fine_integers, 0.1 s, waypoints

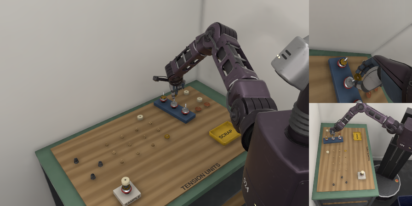R 172 -700 104, 0 0 -100, -34 -94 0, 15, tips 13 25 104, 21 53 105, 5 53 105, -8 36 47, -18 35 43. Base. Camera 377 370 837, -9 -81 -58, -99 12 -2
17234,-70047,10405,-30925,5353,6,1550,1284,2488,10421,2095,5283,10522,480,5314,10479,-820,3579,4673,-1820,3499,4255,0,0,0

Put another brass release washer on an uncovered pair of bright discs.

17069,-70021,9852,-30933,5562,60,163,1459,3872,10026,1926,4450,10250,480,4711,10262,-827,3596,4647,-1761,3427,4312,-13,-10,-3
